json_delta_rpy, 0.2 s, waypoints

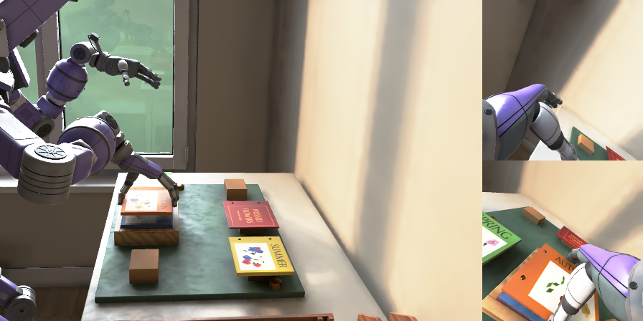R 452 -195 87, 3 1 -100, 99 -15 3, 96, tips 15 -19 119, 21 114 119, 4 112 122, -12 112 120. L 504 267 309, 39 -80 -45, -90 -44 0, 96, tips 15 12 123, 21 -106 124, 4 -106 125, -13 -107 122. Base. Camera 262 -1482 625, 30 90 -31, 95 -30 5

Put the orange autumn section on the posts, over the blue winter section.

{"right": {"position": {"x": -0.3, "y": -0.1, "z": 0.2}, "thumb": {"thumb_x": -3.0, "thumb_y": 12.9, "thumb_z": 4.0}, "index": {"index_x": -0.1, "index_y": -9.2, "index_z": 3.2}, "middle": {"middle_x": 0.0, "middle_y": -7.0, "middle_z": 2.0}, "ring": {"ring_x": 0.0, "ring_y": -7.0, "ring_z": 2.0}}, "left": {"position": {"x": 0.0, "y": 0.1, "z": 0.0}}, "base": {"forward": 0.0, "left": -0.1, "turn_left": 0.0}}
